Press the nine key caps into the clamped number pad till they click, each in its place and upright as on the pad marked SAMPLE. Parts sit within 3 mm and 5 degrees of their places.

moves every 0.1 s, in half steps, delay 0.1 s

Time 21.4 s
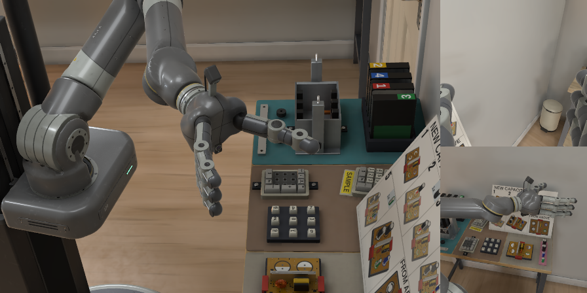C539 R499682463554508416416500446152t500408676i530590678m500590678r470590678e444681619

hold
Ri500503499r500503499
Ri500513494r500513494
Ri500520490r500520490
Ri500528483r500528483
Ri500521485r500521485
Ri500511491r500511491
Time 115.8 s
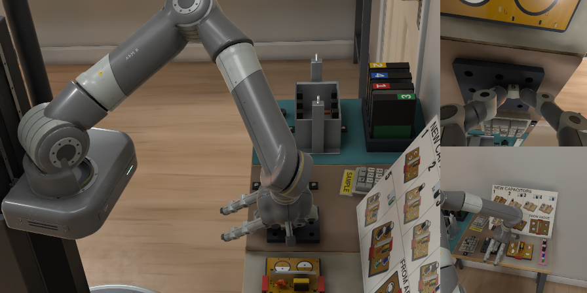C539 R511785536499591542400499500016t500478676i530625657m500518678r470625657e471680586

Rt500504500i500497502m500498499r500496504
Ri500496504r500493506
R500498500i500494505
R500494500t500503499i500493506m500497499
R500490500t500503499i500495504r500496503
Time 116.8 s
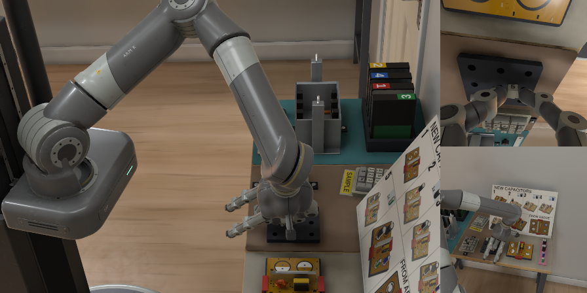C539 R511782536499592540400499500014t500479676i530615665m500517678r470615665e469678589

R507496514456502501500e453562611
R511498517451502501500e443578617
R511500517448502502500
R510502516447502500500
R510504516447502500500
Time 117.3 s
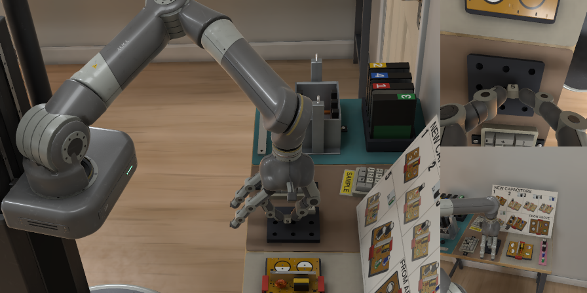C539 R513781539498600504400498502014t500479676i530613666m500517678r470613666e456696617

R508506516447502500500
R510508516449500502500
R509508514454500502500
R508506510462502501500
R505506507475502501500
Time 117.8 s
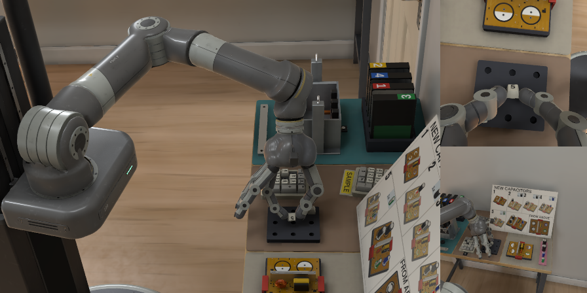C539 R516782542497588452400499504014t500479676i530613666m500517678r470613666e439726634

R501508504485500501500
R501514502
R500516500
R499512498
R499508498
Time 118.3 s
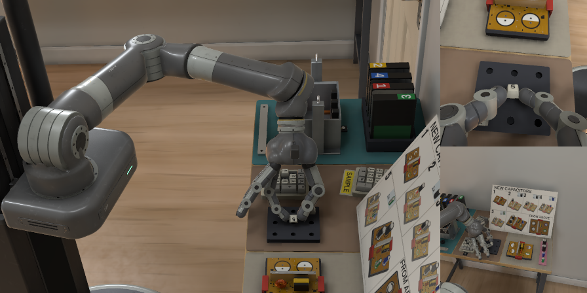C539 R517784543496581441400499505014t500479676i530613666m500517678r470613666e436736635

hold
hold
Rm500498499
Rt500501500m500499500
R500502500500500500500t500499500m500501500
Rt500497500m500502500
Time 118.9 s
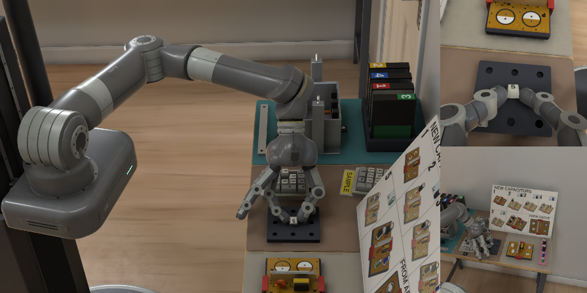C539 R517785543496581441400499505015t500479676i530613666m500517678r470613666e436736635

Rm500502500
hold
hold
Rt500497501
hold
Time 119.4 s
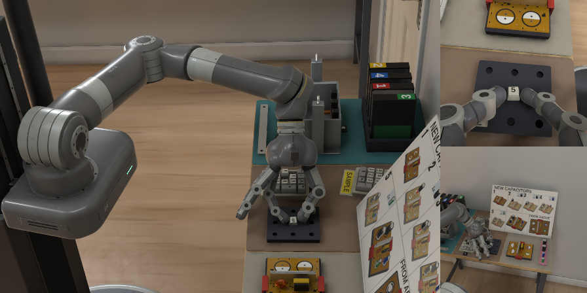C539 R517785543496581441400499505018t500478675i530613666m500519678r470613666e435737635

Rt500496501
hold
hold
R499490498508500499500t500498501i500512491m500499500r500512491
R499476496516500498500t500503500i500510492m500494498r500510492
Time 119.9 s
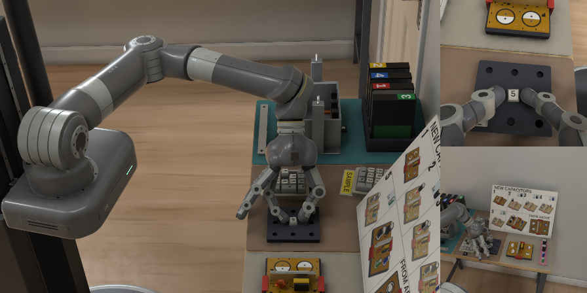C539 R517785543496581441400499505020t500476675i530613666m500519678r470613666e435736635

R497470492529498498500t500508497i500502498m500487495r500502498
R499472492538496499500t500513495i500493506m500482492r500493506
R499476492542496499500t500501501i500504497m500505502r500504497
R499480492542496499500t500497502m500511504e548400457
R499486492542496499500
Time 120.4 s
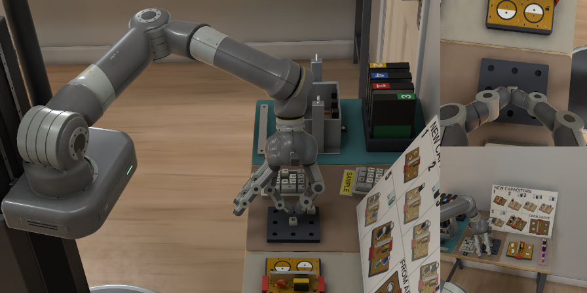C539 R517779542498594466400499503000t500484673i530619662m500507674r470619662e444714631

R499496492542498499500
R499506492533498498500
R499512496523498498500
R497514499
R499512498
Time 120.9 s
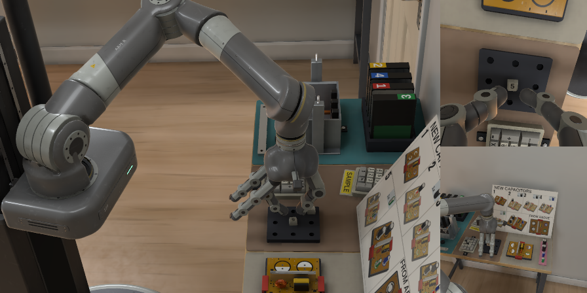C539 R517779541500600499400500500016t500479676i530625657m500518678r470624657e455695618

R500508500500500500500
hold
hold
hold
R502512499
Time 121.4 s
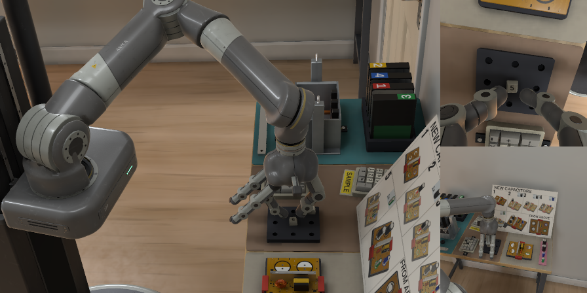C539 R516781541500600500400500500016t500479676i530625657m500518678r470625657e455695617

R504522500
R503522501
R500516500
hold
hold
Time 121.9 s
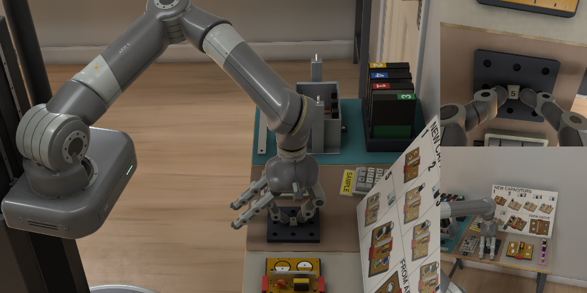C539 R517785541500600500400500500016t500479675i530625657m500518678r470625657e456698617

R500502500
hold
Rt500503500m500496500
Rt500504500
Rm500495500
Rt500501500m500499500
Rt500501499i500499501m500496498r500499501
Ri500497503r500497503
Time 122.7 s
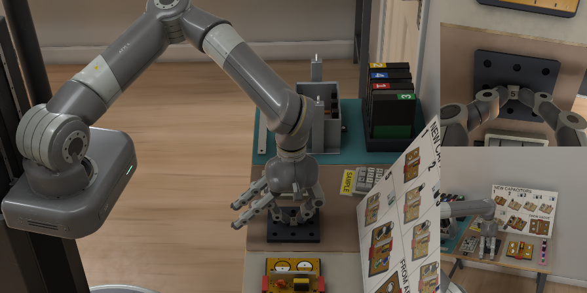C539 R517785541500600500400500500011t500481676i530625657m500516678r470625657e456698617

Rt500502500i500495504m500496499r500495504
R500496500i500495504
R500492500r500497503
R500482500t500503499i500495504r500495504
R501474502500496500500
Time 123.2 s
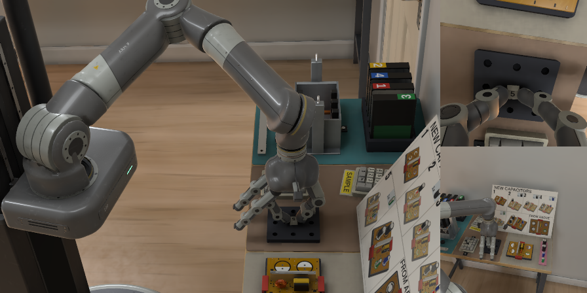C539 R517784541500600500400500500010t500481676i530619662m500515678r470619661e456697617

R499468513500476500500
R498468530500452500500
R497478555501430502500
R497492573501416502500
R498500586500410500500e444460516
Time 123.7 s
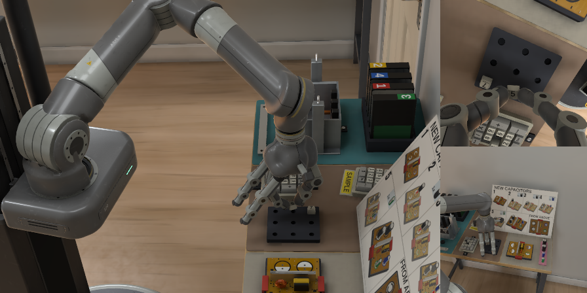C539 R517777548500600500406500466010t500482676i530615665m500515678r470615665e450687618

R495500591500410500500
R495500589500410500500
R496500580502412499500
R497504561502426499500
R497510539500444500500
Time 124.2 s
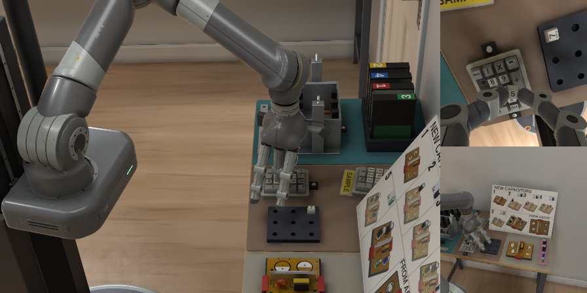C539 R515777572500600500465500406010t500482676i530615665m500515678r470615665e436675619

R499516520500470500500
R500518506
R499514498e507512506
R499508498
R500504500
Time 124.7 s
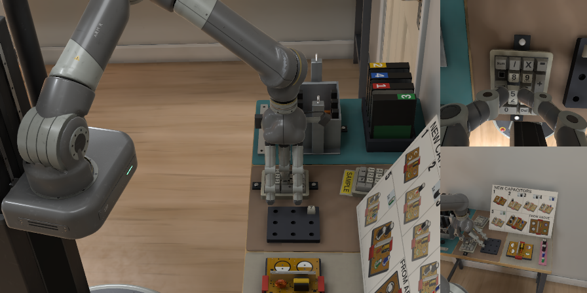C539 R515781577500600500491500400010t500482676i530615665m500515678r470615665e435673619

R500502500500500500500
hold
hold
Rt500501499m500498499
Rt500499500m500499500
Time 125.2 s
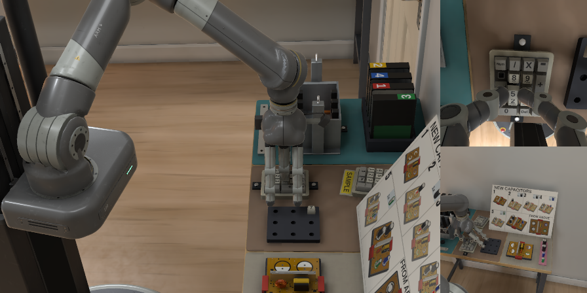C539 R515782577500600500491500400010t500482676i530615665m500515678r470615665e435674619

Rt500498500m500502500
Rt500497500m500503500
Rt500496500m500504500
hold
Rm500502500
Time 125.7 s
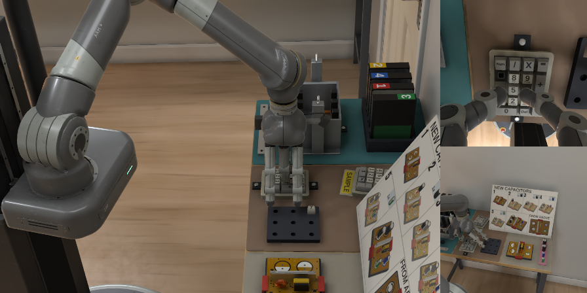C539 R515782577500600500491500400017t500478676i530615665m500518678r470615665e435674619

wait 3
R500496500494498500500
R499490498487498500500
R497490480484500502500t500501500i500504497m500501500r500504497
R496496461484500502500i500507494r500507495
R499516468i500508494r500507494
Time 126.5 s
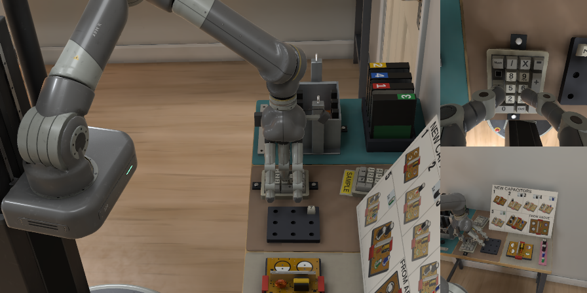C539 R515780576500600494492494401019t500477676i530615665m500520678r470615665e433676622

R500532489i500506495r500505495
R499528498498500501500t500499501r500504496
hold
Rt500495503r500505496
Rt500494504r500505496
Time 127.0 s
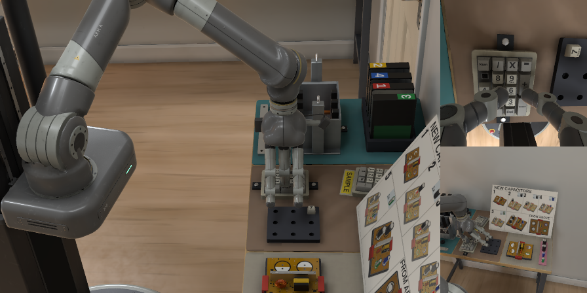C539 R515782572499599490492490401016t500481673i530624658m500521678r470620661e434677622

R497520492t500496503i500501499m500498500
R497500492500500500500t500498502i500499500m500493498r500501499
R499482492504500500500t500504499i500497503m500485494r500498502
R506474483510500498500t500511496i500493506m500479491r500493505
R517474470516500498500t500499501i500502498m500505502r500503497
